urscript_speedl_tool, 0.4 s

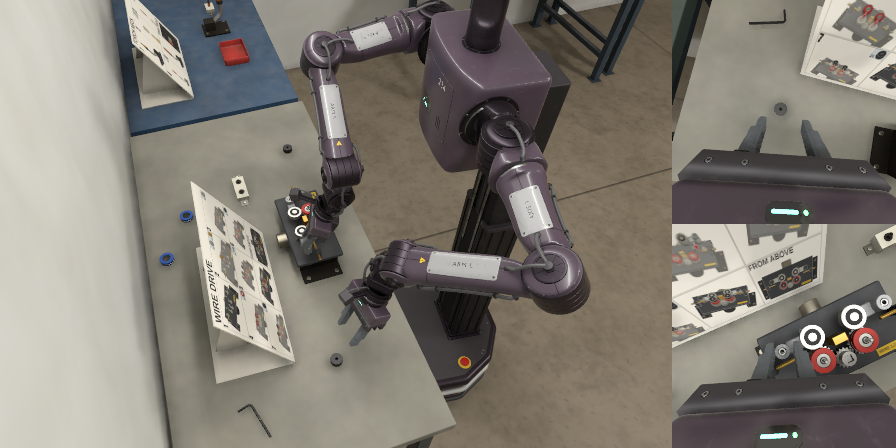R -81 1113 859, -41 91 3, 4 -1 100, 26. L 27 1103 586, -39 90 -19, -44 0 90, 50. Base. Camera 1224, 0 77 63, 100 0 0

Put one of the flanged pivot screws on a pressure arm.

speedl(in_tool([0.127, 0.142, 0.033, 0.03, -0.23, -0.45]), a=5) # right
rq_move(195) # right
speedl(in_tool([0.000, 0.000, 0.000, 0.00, 0.00, 0.00]), a=5) # left
rq_move(140) # left
set_base([0.000, 0.000, 0.000])
